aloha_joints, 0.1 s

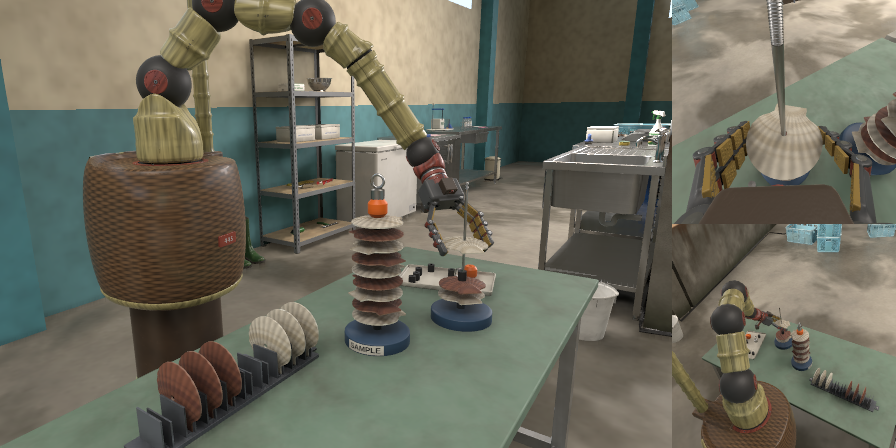R joints -29 39 50 56 -72 44 128, 739 187 176, 53 -47 -71, -65 -76 1, 103. Torso joints 373. Base. Camera 986 -879 490, -46 85 -24, 88 47 -2
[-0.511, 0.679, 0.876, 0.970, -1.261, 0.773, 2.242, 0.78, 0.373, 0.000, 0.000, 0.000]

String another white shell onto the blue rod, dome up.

[-0.509, 0.766, 0.896, 0.901, -1.308, 0.755, 2.300, 0.71, 0.373, 0.000, 0.000, 0.000]
